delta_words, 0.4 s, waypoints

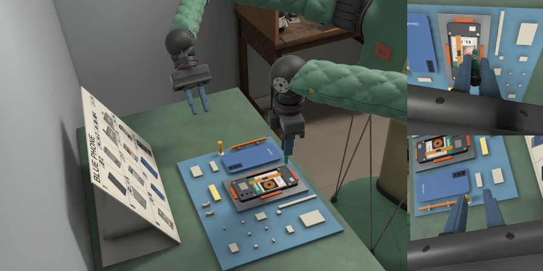R -79 671 1029, 22 71 -67, -95 0 -31, 24. L 138 672 822, -1 100 5, 11 5 -99, 12. Camera 829, -6 60 80, 99 10 0

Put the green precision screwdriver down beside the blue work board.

R right 0 tipaway 0 L left 25 up 8 near 5 tipaway 8 ccw 35 tipright 2 close 12
